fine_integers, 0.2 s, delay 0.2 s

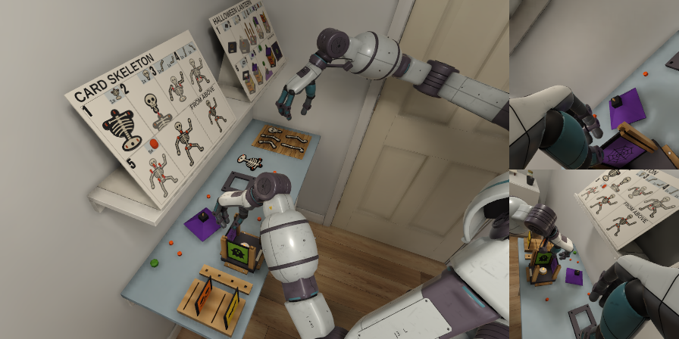R 728 88 422, -1 0 -100, 28 96 0, 45, tips 21 25 153, 30 90 155, 6 91 154. L 638 453 160, -5 23 -97, -88 -47 -6, 12, tips 21 -42 153, 33 -74 154, 9 -75 154. Base. Camera 161 769 958, 55 -48 -69, -63 -77 3
72781,8792,42243,-4445,-30988,32,4460,2086,2519,15295,3039,8989,15490,598,9050,15411,63844,45292,16046,-25462,15150,2438,1217,2140,-4198,15330,3349,-7427,15435,924,-7483,15438,0,0,0

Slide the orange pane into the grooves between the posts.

72746,8825,42212,-4445,-30990,36,4470,2087,2527,15296,3036,8992,15488,602,9034,15406,59945,51551,18357,-25591,15272,2508,1290,2140,-4098,15330,3346,-7436,15435,931,-7495,15435,12,6,1
